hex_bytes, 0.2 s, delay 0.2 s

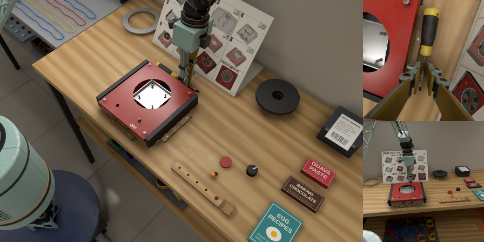R 13 919 781, -11 98 -16, 57 20 80, 16. Base. Camera 947, 0 84 55, 100 0 0

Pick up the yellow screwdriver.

80080080080A7F7801FDF800800800
